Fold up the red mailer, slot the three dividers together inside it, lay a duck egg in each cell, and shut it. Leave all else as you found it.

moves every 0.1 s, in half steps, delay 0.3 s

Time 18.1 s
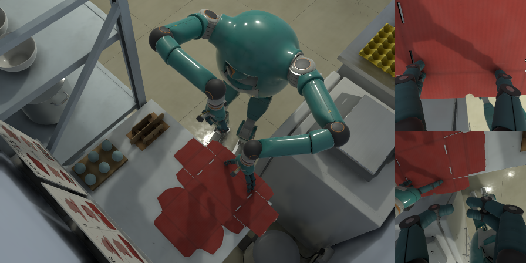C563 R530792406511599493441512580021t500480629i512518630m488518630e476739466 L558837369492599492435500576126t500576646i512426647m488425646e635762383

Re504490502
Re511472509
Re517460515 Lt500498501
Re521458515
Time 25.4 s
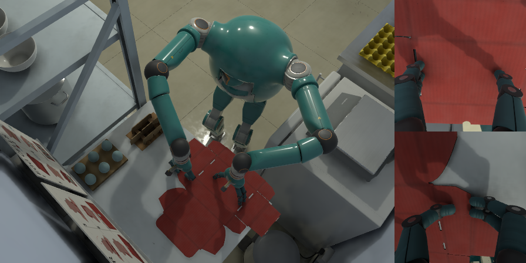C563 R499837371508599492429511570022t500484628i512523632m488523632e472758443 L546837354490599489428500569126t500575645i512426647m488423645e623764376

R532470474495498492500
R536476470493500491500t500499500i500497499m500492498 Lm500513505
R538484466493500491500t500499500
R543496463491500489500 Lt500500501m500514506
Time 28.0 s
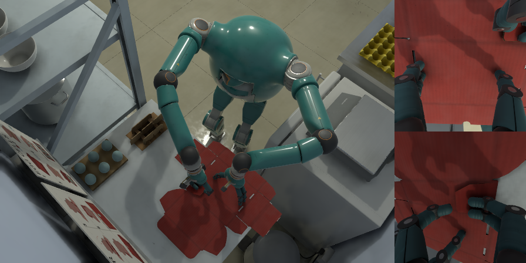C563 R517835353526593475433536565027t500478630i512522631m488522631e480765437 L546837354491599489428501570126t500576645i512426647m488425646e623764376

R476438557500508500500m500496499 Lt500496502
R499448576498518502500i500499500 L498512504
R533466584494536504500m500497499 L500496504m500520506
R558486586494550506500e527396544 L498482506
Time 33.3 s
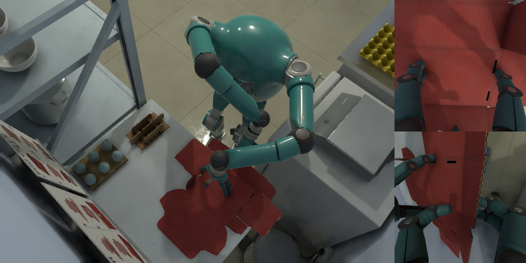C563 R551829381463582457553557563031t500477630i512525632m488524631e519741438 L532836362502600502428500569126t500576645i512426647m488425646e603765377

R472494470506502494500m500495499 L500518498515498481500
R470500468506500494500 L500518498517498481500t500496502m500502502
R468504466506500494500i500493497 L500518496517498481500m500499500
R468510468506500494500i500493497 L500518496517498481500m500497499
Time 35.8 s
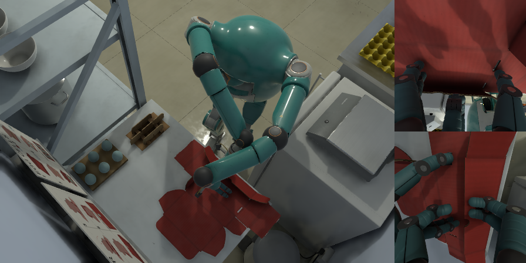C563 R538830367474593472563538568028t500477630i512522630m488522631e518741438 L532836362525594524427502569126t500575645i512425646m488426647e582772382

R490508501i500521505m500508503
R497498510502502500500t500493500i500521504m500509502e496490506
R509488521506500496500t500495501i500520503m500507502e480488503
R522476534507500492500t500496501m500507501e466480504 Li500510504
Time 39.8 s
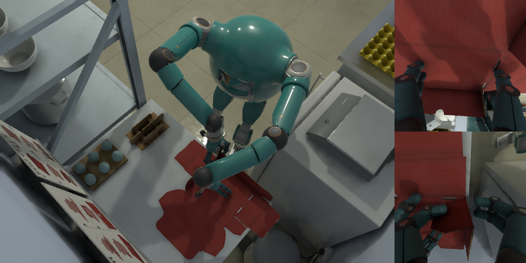C563 R535834387515596478570505571045t500469630i512531631m488531631e477743445 L532836361526594524427503568126t500575646i512426647m488426647e582772382

R507500490502500500500t500504500i500496500m500496500
R513498483504500502500t500513500i500488500m500488500
R519498481i500488500m500488500
R521500481t500498499i500488500
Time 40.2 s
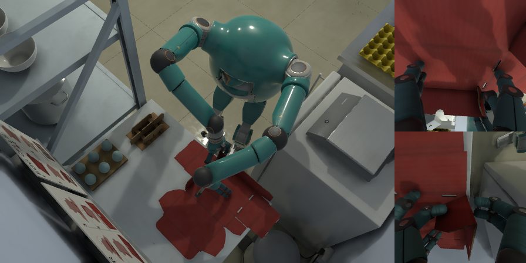C563 R535834386515596478570506571045t500469630i512530631m488530631e479744444 L532836361526594524427503568126t500575645i512426647m488426647e582772382

R519500481t500501497i500496497m500496497
R519500485t500509493i500493494m500492494
R517500489t500518489i500490492m500489492
R515500491t500513493i500492495m500492495
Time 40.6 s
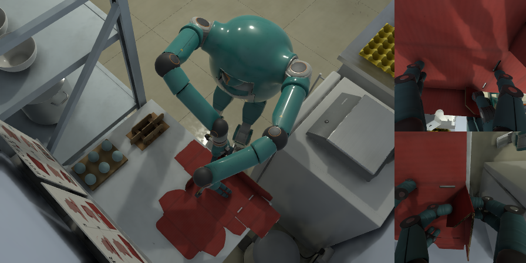C563 R539834383514597480570505572027t500476630i512519632m488520631e483746442 L532836361526594524427503568126t500575645i512426647m488426647e582772382

R511500493t500507500i500491499m500492499 Lt500494503
R510500495t500504502i500492499m500492500 Li500513504
R512500495t500506500i500490497m500491498 Li500513503
R514502495500500500500
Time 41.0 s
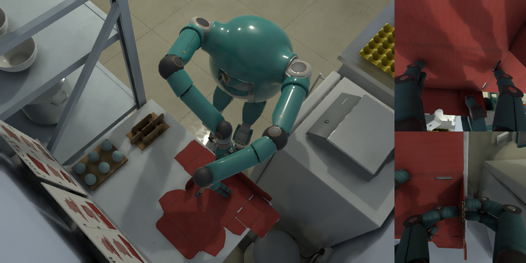C563 R543834381514597480570505571007t500489622i512514626m488513625e486747440 L532836361526594524427503569126t500575645i512426647m488426647e582772382

R512504495t500509497i500489496m500490497 Lt500496501
R510504495t500506499i500492498m500493498 Lt500497501
R510504495t500503501i500495499m500496500 Lt500498501
Rt500501502i500497499m500498500 Lt500499500
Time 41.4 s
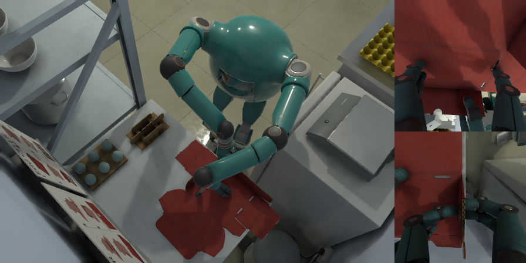C563 R544833381514597479570505571006t500488626i512512628m488511628e487747440 L532836361526594524427502569126t500573647i512427646m488426647e582772382

Rt500500502i500499500m500500501 Li500511504
Rt500499501 Lt500500499
Ri500500501m500501500 Lt500501500
Rt500499500i500501500m500501500 Lt500501500i500510504
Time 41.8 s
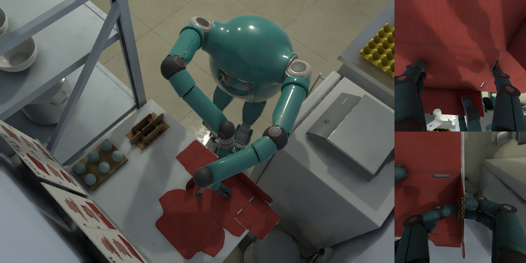C563 R545833380514597479570505571007t500487628i512511629m488510629e488747439 L532836361526594524428502569126t500573647i512427646m488426647e582772382

R502502498t500501500i500499500m500499500 Lt500496500i500510502m500504500
R510492499500504500500t500501500i500499500m500499500 Lt500489500i500513500m500512500
R520480499500506500500t500499500i500500499m500501500 Lt500489500i500511500
R520462507500504500500t500498500i500502500m500502500 Lt500487501i500514501m500510499
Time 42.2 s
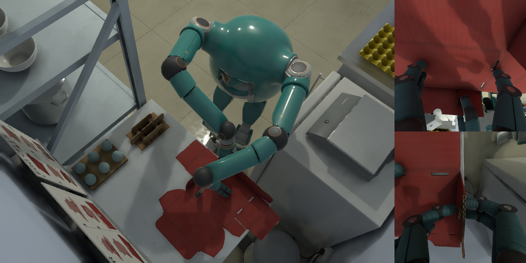C563 R546834380514597479570505571009t500485629i512511629m488511630e489747439 L532836361526594524428503569126t500573646i512428647m488426647e582772382

R511452515t500497499i500504499m500503499 Lt500487501i500516502m500510499
R499452512t500496500i500505500m500504500 Lt500487501i500518502m500511499
R490460505t500488501i500512501m500512501 L502512500t500488501i500518502m500512500
R484460503t500483503i500519505m500520505 L502498500t500490501i500518502m500513497
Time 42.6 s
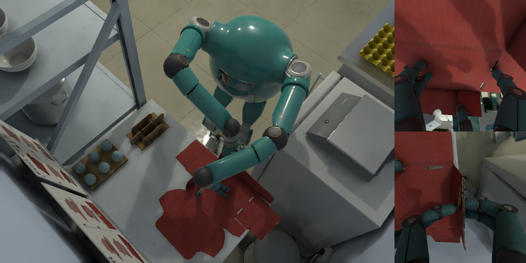C563 R549828381513597479572505569012t500484629i512512629m488513630e491744440 L531836362526594524427502569118t500569644i512429644m488440647e582772382

R486460503t500483509i500525516m500525515 L504476498t500502502i500519503m500513493
R488464501t500483513 L517444491t500504501i500517502m500514487
R492474501500498502500t500489511 L531424482i500513495m500512487
R493488491500488506500t500494506m500503503 L548430467500492502500i500512491m500504494
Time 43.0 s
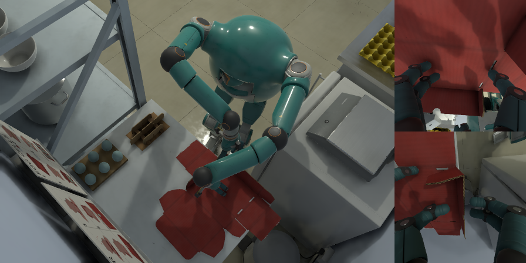C563 R547818383514597479572505569040t500470632i512527633m488528633e488739443 L532835362526593524427503569093t500560645i512444646m488456645e582772382

R493498480499474510500m500501501 L559446452498480504500i500513485m500503496
R492504467499460516500 L566460440494466504500t500488501i500507497
R491504461499450518500 L568468438492458503500t500469500i500509501m500510495
R491504461501446520500i500501500 L572472439494452506500t500486500i500503496m500500499
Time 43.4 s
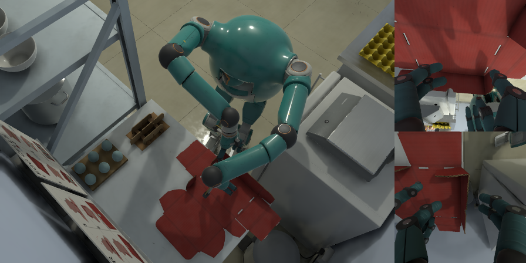C563 R545813382512597479567507574070t500456645i512542645m488543645e487737445 L539821356524594525424502565084t500566646i512462640m488469632e588765380

R489502461501446520500 L576476445496450506500t500488494i500500494m500498501
R489502461501446518500 L583482463496450506500t500497494i500498494
R489502459503444518500 L591488486498452506500t500498497i500499498e612482499
R491504459503444518500 L593496512500452506500t500499497e629480513
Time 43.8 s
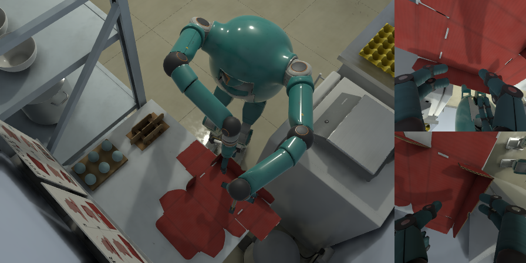C563 R543814374506598483534514593070t500456644i512543645m488543645e491742440 L554814343512596526407501537056t500545646i512471634m488473629e601761378

R491506461503444518500 L592504532502450506500t500494494
R490508463505444516500 L589508542502450506500t500491489
R490516463505444516500 L589510542504452506500
R492522465505446516500 L589510542508452505500t500496494
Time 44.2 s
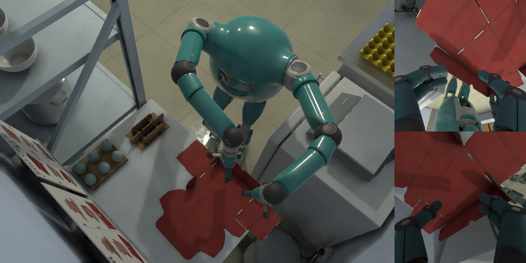C563 R540815365500599486492514599070t500456644i512543645m488543645e498749436 L573812342498596526400497501054t500541640i512469631m488470631e624757378

R494526472507446516500 L585512542510452505500t500496499i500505498m500505498
R496534476509448517500 L577530541510452507500t500488498i500511496m500510496
R495540478507456513500 L562552536512452507500t500500501i500501500m500501500
R497542482504474506500 L532574526514454505500t500503500i500496502m500496502
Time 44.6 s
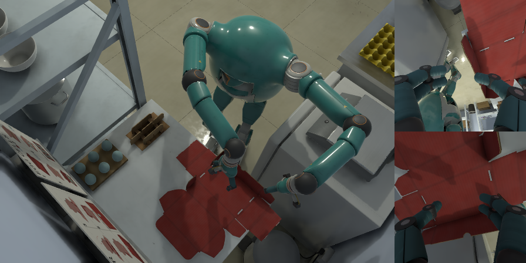C563 R538818358494599489452507587070t500456644i512543645m488543645e508757432 L592814351484595526407494465045t500532630i512470631m488470631e652757387

R497536486500490504500 L507586514512460505500t500505500i500494502
R499520492 L495572508508476503500
R500506498500500500500 L496548506
L496522504m500499500
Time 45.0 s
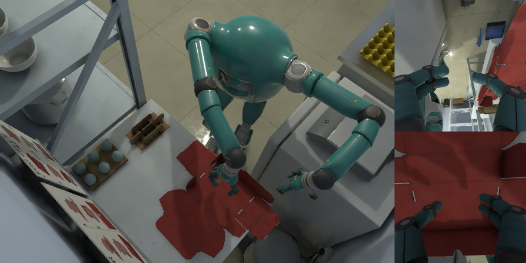C563 R537827354490599491430500572070t500456644i512543645m488543645e519767431 L603826358471592526425495434041t500530630i512472630m488473630e668758398

L498508500
hold
hold
hold
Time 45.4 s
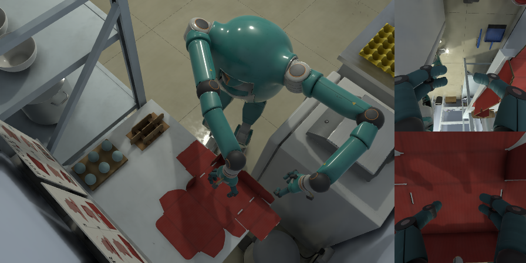C563 R537828354490599491430500571070t500456644i512543645m488543645e522770431 L602835359468591526430496429044t500531630i512470631m488471631e668761397

hold
hold
R502500500
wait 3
Rt500491501i500508501m500509501
Rt500483501i500517501m500517501
Rt500475501i500523501m500523501
Rt500478501i500520501m500520501
Rt500487500i500513500m500513500
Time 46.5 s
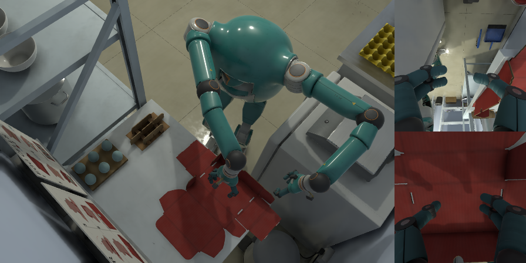C563 R537828354490599490430500571079t500452645i512547646m488547646e522770431 L602835359468591526430496429044t500531630i512470631m488470631e668761397

Rt500493499i500508499m500508499
hold
Ri500502500
Rm500501500
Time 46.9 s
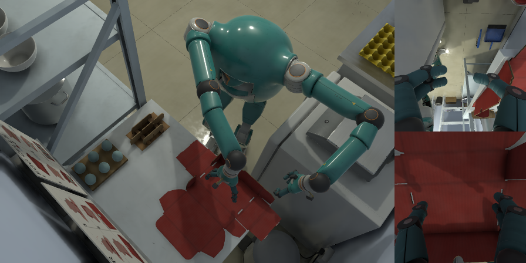C563 R537828354490599490430500571126t500427646i512571647m488571647e522770431 L602835359468591526430496429044t500531630i512470631m488470631e668761397

R500512500
R500532500
R500540500
R500532500
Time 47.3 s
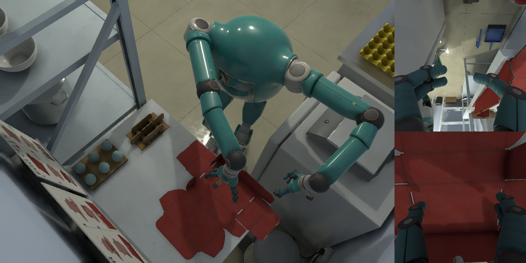C563 R537829354490599490430500571126t500424645i512574647m488574646e522770431 L602835359468591526430496429044t500531630i512470631m488470631e668761397

R500522500
R500516500
R500514500t500501500
hold
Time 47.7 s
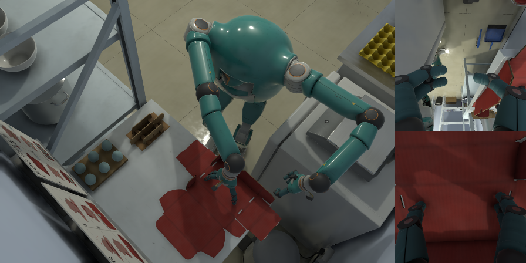C563 R537836354490599491430500572126t500424645i512574647m488574646e521773431 L602835359468591526430496429044t500531630i512470631m488470631e668761397

Rt500501501
Rm500499501
Rt500502501
Rt500502501 L494506494
R500516500m500498501 L487516485
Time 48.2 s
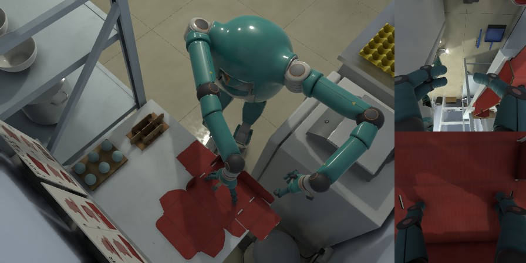C563 R537836354489599491430499572126t500424645i512574647m488575646e522774431 L602835359468591526430496429044t500531630i512470631m488470631e668761397

R500518500 L479520479
L474514474e472504476
Rt500503501 L472506472
L472502474
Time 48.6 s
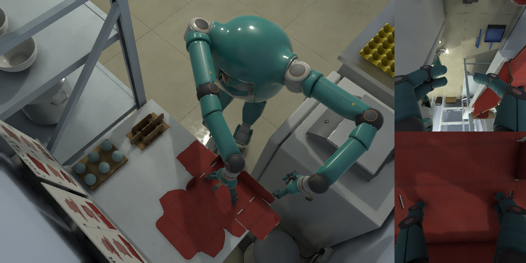C563 R537836354489599490430500572126t500424645i512574647m488575647e522774431 L601837358468591526430495429044t500531630i512470631m488470631e667761396

L472500476498500500500
Rt500504501m500498500 L468500476498500498500
L463498478496500496500
Rt500504502 L461498481494500494500
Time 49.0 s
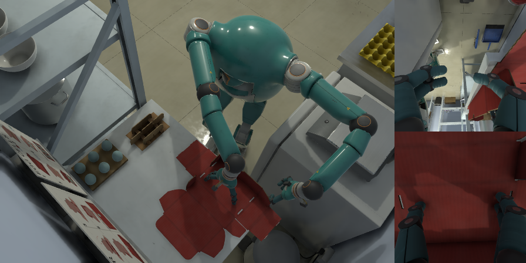C563 R537836354489599491430499572126t500424645i512574647m488574647e522774431 L595839352468591526430495429044t500531630i512470631m488470631e661763391

Rm500497501 L459494487492500493500t500501500
Rt500505502 L456492491491500491500
L456492497491500491500
Rm500496502 L456492503492500493500
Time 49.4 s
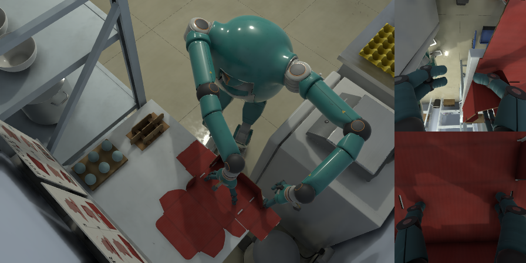C563 R537836354490599490430500572126t500424645i512574647m488575646e522774431 L588838348471593523430495429043t500531630i512470631m488470631e654764386

L459492509494500494500
Rm500495503 L467494514494500496500
L477498513e488490497
Rt500505502 L490500505
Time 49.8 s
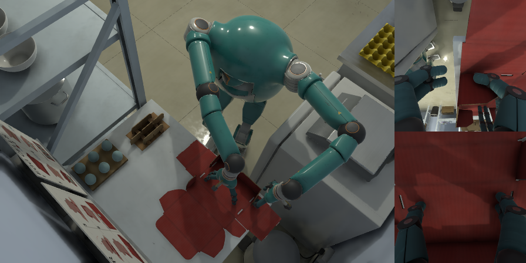C563 R537836354490599490430500572126t500424645i512574647m488576645e521774431 L579837347476596517429495429044t500531629i512470631m488470631e648763383

Rm500494503
Rm500494502 L500500500500500498500
Rt500505503
Rt500506503
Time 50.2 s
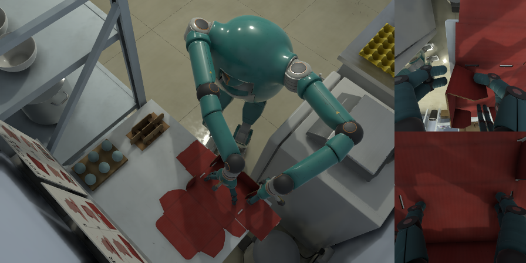C563 R537836354490599490430500572126t500424645i512574647m488575646e522774431 L574836350478596515429494429044t500531629i512470631m488470631e646761383

hold
L500502498
L496502502t500491500i500508500m500508500
Rt500506502 L489500509498500498500t500487500i500512500m500512500
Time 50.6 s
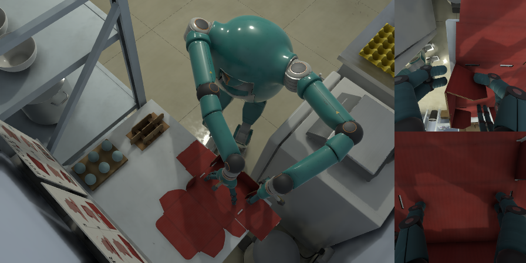C563 R537836354490599490430500572126t500424645i512574647m488575646e522774431 L574835350478597515429495429044t500532629i512470631m488470631e646761383

Rm500494503 L483498515t500488500i500512500m500512500
Rt500506502m500493503 L481498519t500500499i500503499m500503499
L481498519t500498496i500504497m500505496
L483500517t500491493i500508494m500510493
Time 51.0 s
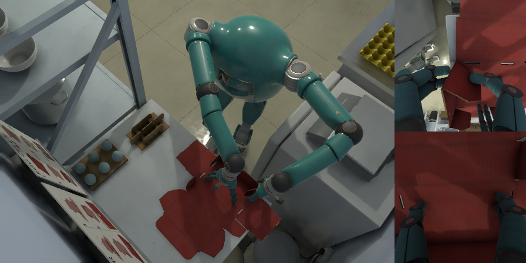C563 R537836354490599490430500572126t500425646i512574647m488575646e522774431 L573835351479597514429495429028t500523630i512478631m488477631e645760383

Rm500492503 L487502515t500485491i500512493m500513493
Rt500506502 L489500513t500489494i500509495m500510495
L491498513t500489497i500512497m500512497
Rm500491503 L493498514t500491499m500511498
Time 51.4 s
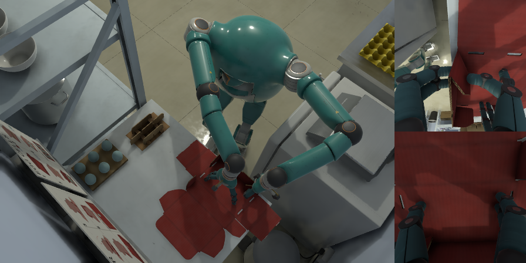C563 R537836354490599490430500572126t500425645i512574647m488575646e522774431 L569835355479597514429495429016t500517625i512484627m488484627e644760382

L495500512i500511497
L495502512t500490498i500511496m500511496
Rm500490503 L495504514t500493499i500509497m500509496
Rt500503501m500489503 L493506514t500496500i500506498m500506497
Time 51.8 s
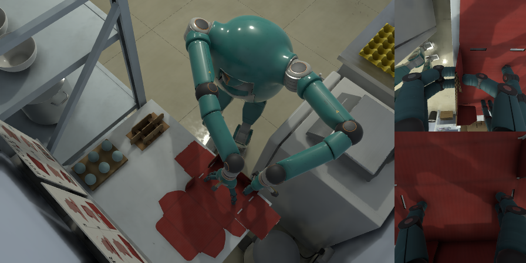C563 R537836353490599489429501571126t500427646i512574647m488576646e521773430 L568835358479597513430494429005t500511625i512489628m488489628e645759383

Rt500502501 L495506510t500499501i500503498m500503498
Rt500501501 L497506508t500501502i500502499m500502499
Rm500489504 L495506508t500502502i500501499m500500499
Rt500500501 Li500499500
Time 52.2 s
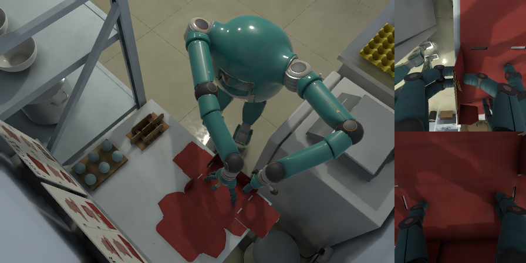C563 R537836353491599489429501571126t500428646i512574647m488575646e520773430 L568834359479597513430494429006t500512626i512489630m488490630e645759383

Rt500499500 Lt500501501m500499501
Lt500499501i500501501m500500501
Rt500499499m500490504 Li500501501
Lt500499500
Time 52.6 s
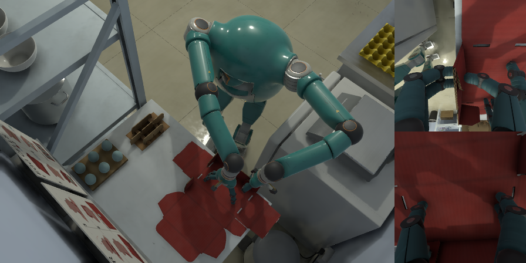C563 R536836353490599490429501571126t500427647i512574647m488574646e520773430 L567835360479597514429495429008t500515629i512489629m488490629e645759383

Rt500499499
L502504496
L502504494
Rt500499500
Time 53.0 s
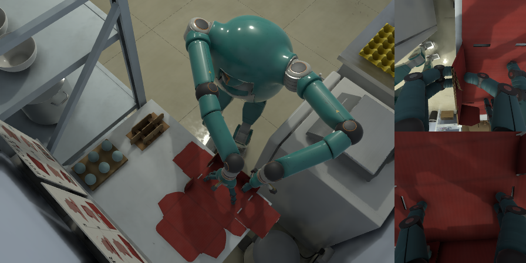C563 R536836354490599490430500571126t500426646i512574647m488573647e521773430 L567835360479597514429495429008t500515630i512489630m488489630e645759383

hold
Rm500492503 L500502498
hold
L494492506500494500500
Rm500493503 L487480515500486500500t500501500i500499500m500499500
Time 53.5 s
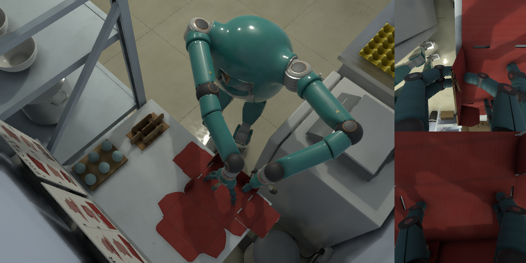C563 R536836354489599490430499571126t500425646i512574647m488572647e521774431 L568835360479597514429495429008t500515629i512489630m488489630e645759383

Rm500493502 L495464516t500502500i500498500m500498500
Rt500499499 L507452509t500504500i500496500m500496500
Rm500493502 L509444489500504500500t500505500i500495500m500496500
Rm500494502 L498444466498512500500m500496500e488478501
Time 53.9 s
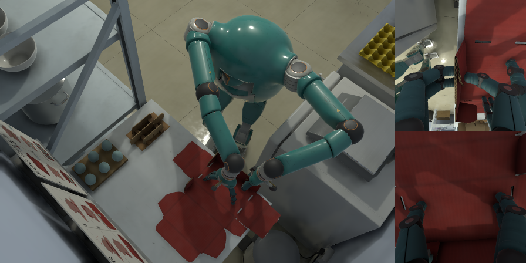C563 R536836354489599490430499571126t500425646i512574647m488573647e521774430 L566832362479597512434495425010t500515630i512489630m488488630e645758383

L490450441492536501500t500501500i500496500m500497500
L489462427484562503500
Rm500494502 L489484417482574503500
Rm500495502 L490500409482578503500m500499500
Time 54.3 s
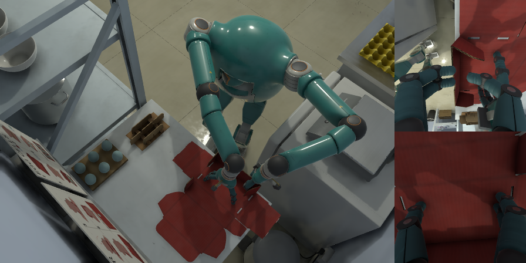C563 R536836354489599490430499571126t500425645i512574647m488573647e522774431 L567820358479597512429493430019t500520630i512484631m488484630e646754385

L490510407482578503500
Rt500501501 L490516409482578503500
Rm500495502 L488526411482578501500
L483536417484578501500
